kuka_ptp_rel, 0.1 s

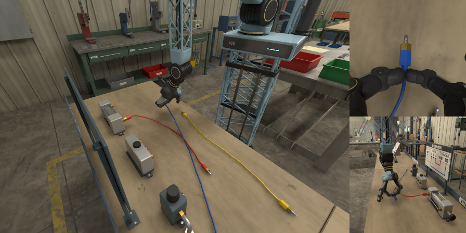R joints 17 56 0 126 71 -28 94, 498 -266 916, -2 -47 -88, -100 2 1, 0, tips 0 -16 159, 30 100 174, 0 5 162, -30 98 175. Torso joints 738. Base. Camera 1070 328 1439, -60 -53 -60, -66 75 -1

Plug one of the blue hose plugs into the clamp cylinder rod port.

PTP_REL {A1 3.11, A2 -0.44, A3 1.50, A4 1.11, A5 -7.45, A6 -1.18, A7 2.94}
GRIP(0.5)
SET_thumb({thumb_x 0.0, thumb_y 2.0, thumb_z -2.0})
SET_middle({middle_x 0.0, middle_y -4.0, middle_z -4.0})
